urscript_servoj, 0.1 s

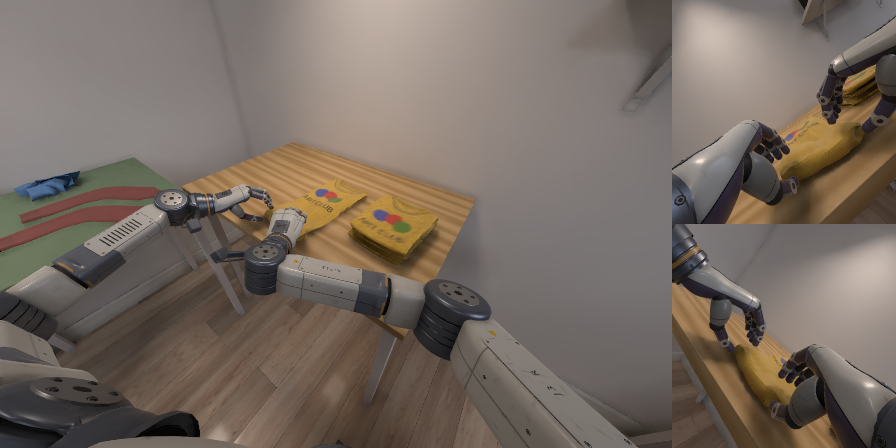R joints 66 -19 -86 80 -9 -85 83, 530 285 45, 59 16 -79, 77 17 61, 35, tips 15 22 124, 21 71 125, 4 72 125, -13 72 121, -27 74 109. L joints 15 70 -14 89 136 -39 -65, 585 395 44, 45 -44 -77, -63 46 -63, 34, tips 15 -22 124, 21 -71 125, 4 -71 125, -12 -72 122, -27 -74 110. Torso joints 533. Base. Head 17 40. Camera 131 25 454, 73 23 -64, 30 -96 0
servoj([1.1437, -0.3291, -1.5065, 1.4023, -0.1522, -1.4922, 1.4413]) # right
rq_move(163) # right
set_thumb([0.015, 0.022, 0.124]) # right
set_index([0.021, 0.071, 0.125]) # right
set_middle([0.004, 0.072, 0.125]) # right
set_ring([-0.013, 0.072, 0.121]) # right
set_little([-0.027, 0.074, 0.109]) # right
servoj([0.2667, 1.2275, -0.2428, 1.5583, 2.3813, -0.6865, -1.1379]) # left
rq_move(164) # left
set_thumb([0.015, -0.022, 0.124]) # left
set_index([0.021, -0.071, 0.125]) # left
set_middle([0.004, -0.071, 0.125]) # left
set_ring([-0.012, -0.072, 0.122]) # left
set_little([-0.027, -0.074, 0.110]) # left
set_torso([0.533])
set_base([0.000, 0.000, 0.0000])
set_head([0.3006, 0.7010])

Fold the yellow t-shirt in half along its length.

servoj([1.1826, -0.3275, -1.4862, 1.4159, -0.0935, -1.5062, 1.4321]) # right
set_thumb([0.015, 0.021, 0.124]) # right
set_little([-0.027, 0.073, 0.109]) # right
servoj([0.3340, 1.2603, -0.2932, 1.5697, 2.3432, -0.6940, -1.0556]) # left
rq_move(163) # left
set_index([0.021, -0.071, 0.126]) # left
set_middle([0.004, -0.070, 0.125]) # left
set_torso([0.532])
set_base([0.000, 0.000, -0.0001])
set_head([0.2988, 0.7006])
